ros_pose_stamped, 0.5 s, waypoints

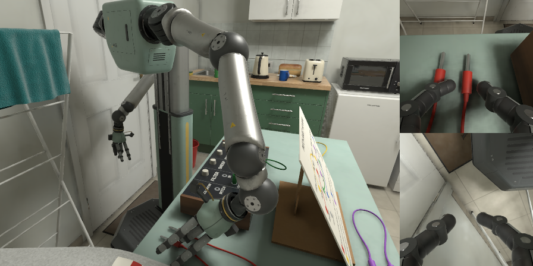R 88 -277 626, 13 -5 -99, 1 100 -5, 25, tips 0 -22 145, 23 102 129, 0 20 147, -23 102 129. L 327 628 826, 21 -68 -70, -95 -30 1, 25, tips 0 22 145, 23 -102 129, 0 -21 147, -23 -103 129. Base. Camera 648 996 1281, -65 -67 -36, -72 69 1
right_pose: {position: {x: 0.0882, y: -0.2771, z: 0.6259}, orientation: {x: 0.002, y: 0.998, z: -0.025, w: 0.063}}
right_gripper: {position: 0.0247}
right_thumb: {thumb_x: 0.0000, thumb_y: -0.0223, thumb_z: 0.1451}
right_index: {index_x: 0.0230, index_y: 0.1023, index_z: 0.1293}
right_middle: {middle_x: 0.0000, middle_y: 0.0202, middle_z: 0.1467}
right_ring: {ring_x: -0.0230, ring_y: 0.1023, ring_z: 0.1293}
left_pose: {position: {x: 0.3267, y: 0.6277, z: 0.8256}, orientation: {x: 0.746, y: -0.543, z: 0.309, w: 0.229}}
left_gripper: {position: 0.0253}
left_thumb: {thumb_x: 0.0000, thumb_y: 0.0222, thumb_z: 0.1450}
left_index: {index_x: 0.0230, index_y: -0.1021, index_z: 0.1293}
left_middle: {middle_x: 0.0000, middle_y: -0.0208, middle_z: 0.1466}
left_ring: {ring_x: -0.0230, ring_y: -0.1027, ring_z: 0.1291}
base: {forward: 0.0000, left: 0.0000, turn_left: 0.000}

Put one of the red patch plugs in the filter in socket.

right_pose: {position: {x: 0.0883, y: -0.2774, z: 0.6258}, orientation: {x: 0.002, y: 0.998, z: -0.025, w: 0.063}}
right_gripper: {position: 0.0252}
right_thumb: {thumb_x: 0.0000, thumb_y: -0.0222, thumb_z: 0.1452}
right_index: {index_x: 0.0230, index_y: 0.1023, index_z: 0.1294}
right_middle: {middle_x: 0.0000, middle_y: 0.0209, middle_z: 0.1470}
right_ring: {ring_x: -0.0230, ring_y: 0.1023, ring_z: 0.1294}
left_pose: {position: {x: 0.3283, y: 0.6278, z: 0.8101}, orientation: {x: 0.747, y: -0.544, z: 0.309, w: 0.227}}
left_thumb: {thumb_x: 0.0000, thumb_y: 0.0227, thumb_z: 0.1452}
left_index: {index_x: 0.0230, index_y: -0.1022, index_z: 0.1292}
left_middle: {middle_x: 0.0000, middle_y: -0.0216, middle_z: 0.1467}
left_ring: {ring_x: -0.0230, ring_y: -0.1039, ring_z: 0.1280}
base: {forward: 0.0000, left: -0.0001, turn_left: 0.000}
